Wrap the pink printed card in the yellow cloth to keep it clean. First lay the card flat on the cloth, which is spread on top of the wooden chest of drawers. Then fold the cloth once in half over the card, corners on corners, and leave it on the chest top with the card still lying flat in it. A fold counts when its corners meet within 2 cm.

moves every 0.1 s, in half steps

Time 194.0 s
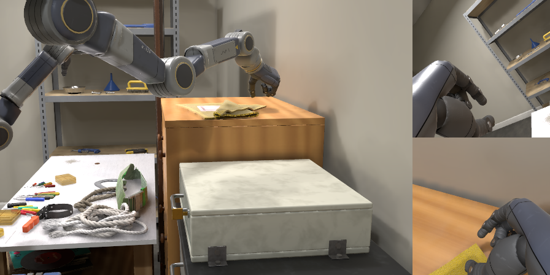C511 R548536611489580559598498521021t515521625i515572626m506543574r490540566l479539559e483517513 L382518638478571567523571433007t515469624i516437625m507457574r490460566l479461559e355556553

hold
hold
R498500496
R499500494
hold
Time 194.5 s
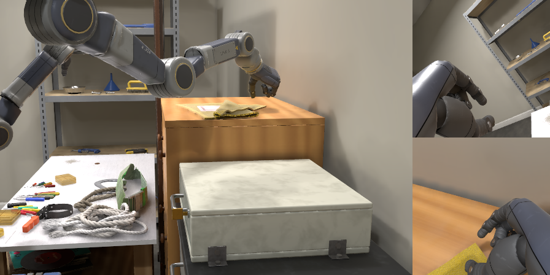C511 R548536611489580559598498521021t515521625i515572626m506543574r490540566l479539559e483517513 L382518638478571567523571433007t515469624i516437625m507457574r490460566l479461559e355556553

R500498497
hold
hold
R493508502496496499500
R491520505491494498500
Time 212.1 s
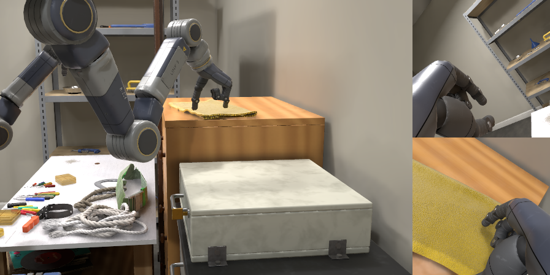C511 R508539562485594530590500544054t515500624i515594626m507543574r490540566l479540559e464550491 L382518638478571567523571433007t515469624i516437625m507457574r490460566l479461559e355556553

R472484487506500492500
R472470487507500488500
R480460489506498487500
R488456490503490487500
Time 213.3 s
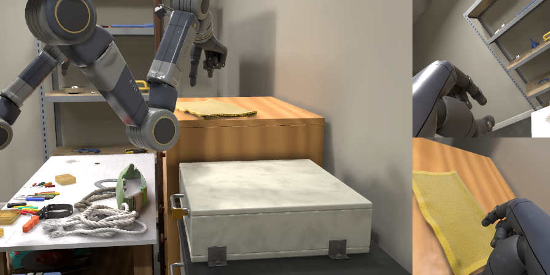C511 R502519554491597524544482588054t515499624i515594626m507543574r490540566l479540559e476543493 L382518638478571567523571433007t515469624i516437625m507457574r490460566l479461559e355556553

R499486489499476494500
R498494496500488497500
hold
R498498499
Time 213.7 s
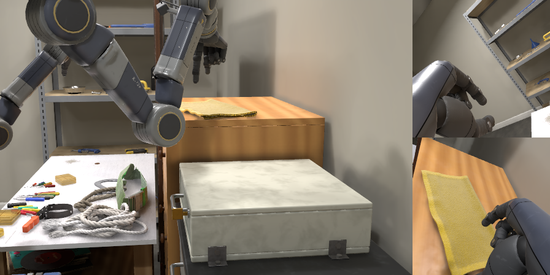C511 R502517553491597522532482593054t515499624i515594626m507543574r490540566l479540559e478541493 L382518638478571567523571433007t515469624i516437625m507457574r490460566l479461559e355556553

hold
hold
R495500506500504500500
R488500518500510500500
R480498538501518498500
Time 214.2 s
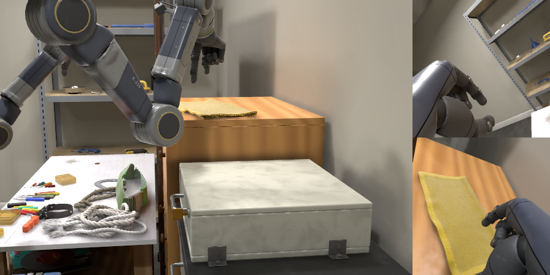C511 R500517556492597523538482591054t515499624i515594626m507543574r490540566l479540559e477541494 L383518638477571567523571433007t515469624i516437625m507457574r490460566l479461559e355556553

R473498555503526497500
R466498570504534495500
R462498580504538495500
R461498582502540494500
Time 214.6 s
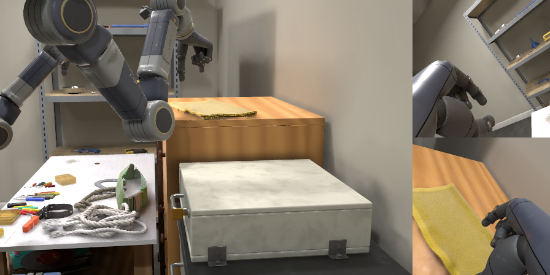C511 R493517572501597525559479578054t515499624i515594626m507543574r490540566l479540559e472541500 L382518638477571567523571433007t515469624i516437625m507457574r490460566l479461559e355556553

R461498582502540494500
R461500582504540493500
R463504583504538493500
R464506582502538494500
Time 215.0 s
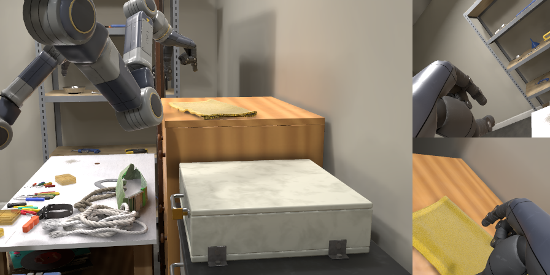C511 R486518591514596524578475557054t515499624i515594626m507543574r490540566l479540559e465535511 L382518638478571567523571433007t515469624i516437625m507457574r490460566l479461559e355556553

R464508582501540496500
R462510580499540494500
R462510580501538493500
R468510574502534494500
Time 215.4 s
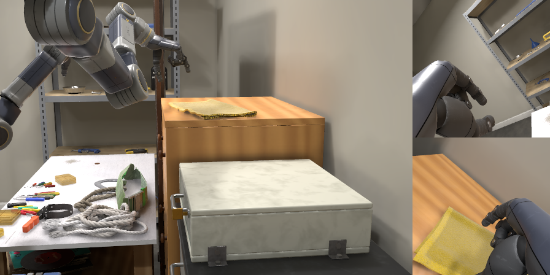C511 R479519608523595519589471535054t515499624i515594626m507543574r490540566l479540559e455523525 L382518638478571567523571433007t515469624i516437625m507457574r490460566l479461559e355556553

R473508561501530496500
R483506540500522497500
R489504522500512500500
R496502507502506501500
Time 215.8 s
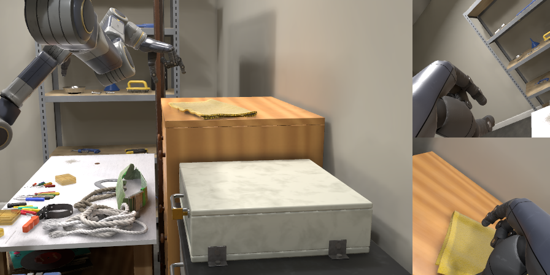C511 R474521618528595514593469519054t515499624i515594626m507543574r490540566l479540559e446510532 L382518638478571567523570433007t515469624i516437625m507457574r490460566l479461559e355556553

hold
hold
hold
hold
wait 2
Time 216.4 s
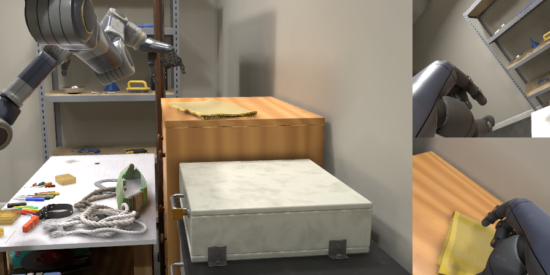C511 R474521618528595515593469518054t515499624i515594626m507543574r490540566l479540559e446509533 L382518638478571567523571433007t515469624i516437625m507457574r490460566l479461559e355556553

R502500494
hold
hold
hold
R501494486501498498500
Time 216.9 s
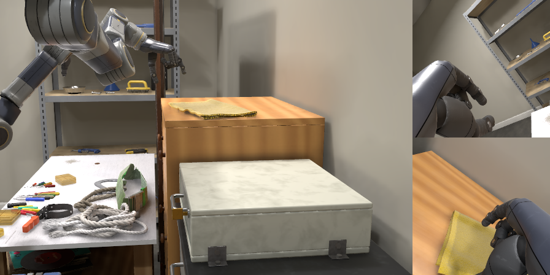C511 R474521618528595515593469518054t515499624i515594626m507543574r490540566l479540559e446509532 L382518638478571567523571433007t515469624i516437625m507457574r490460566l479461559e355556553

R502492473501494498500
R502488450501490498500
R503484430501486498500
R505480411503484497500e541566456
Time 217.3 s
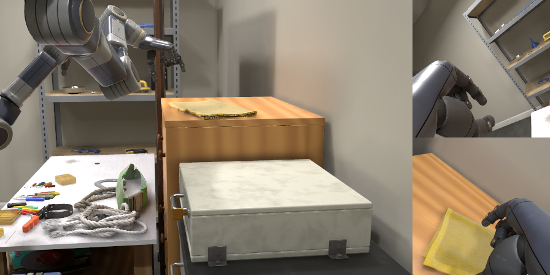C511 R475519609528594518591468524054t515499624i515594626m507543574r490540566l479540559e451520527 L382518638478571567523570433007t515469624i516437625m507457574r490460566l479461559e355556553

R504478400503482497500e541564451
R504478397503480497500e533558450
R504476397504480498500e529548452
R504476397503480500500
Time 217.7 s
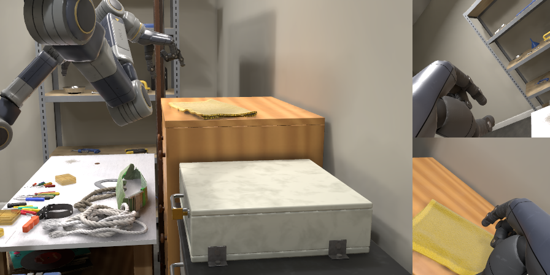C511 R476514587527593525586465536054t515499624i515594626m507543574r490540566l479540559e459534516 L382518638478571567523571433007t515469624i516437625m507457574r490460566l479461559e355556553

R506478399501482498500
R505480409501482498500
R504482423501484498500
R503488446501490498500
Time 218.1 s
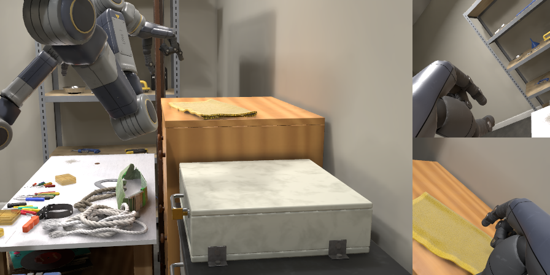C511 R476510568524592531580463547054t515499624i515594626m507543574r490540566l479540559e462540507 L382518638478571567523571433007t515469624i516437625m507457574r490460566l479461559e355556553

R502492466501494498500
R501496483
R499498494
hold
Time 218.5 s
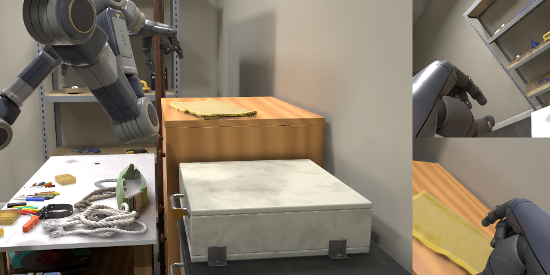C511 R477509564524592532578462549054t515499624i515594626m507543574r490540566l479540559e463541506 L382518638478571567523571433007t515469624i516437625m507457574r490460566l479461559e355556553

hold
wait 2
R498498499
hold
hold
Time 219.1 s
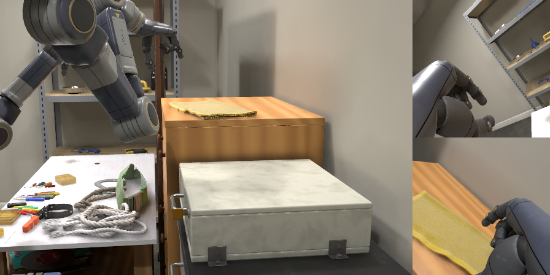C511 R477509564524592532579462549054t515499624i515594626m507543574r490540566l479540559e463541506 L382518638478571567523571433007t515469624i516437625m507457574r490460566l479461559e355556553

hold
hold
hold
hold
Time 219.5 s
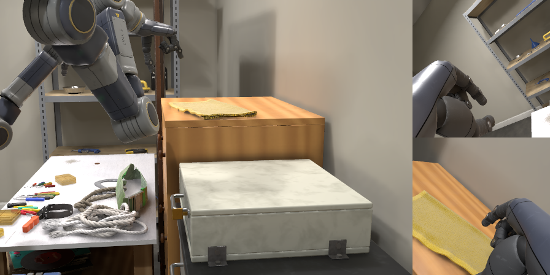C511 R477509564524592532579462549054t515499624i515594626m507543574r490540566l479540559e463541506 L382518638478571567523571433007t515469624i516437625m507457574r490460566l479461559e355556553

hold
hold
hold
hold
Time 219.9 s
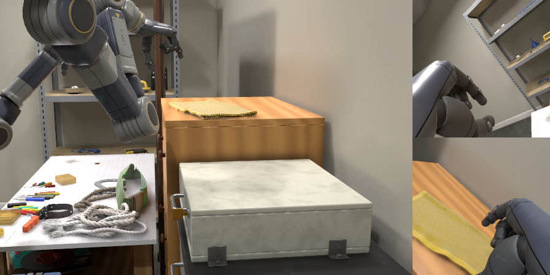C511 R477509564524592532579462549054t515499624i515594626m507543574r490540566l479540559e463541506 L382518638478571567523571433007t515469624i516437625m507457574r490460566l479461559e355556553

done
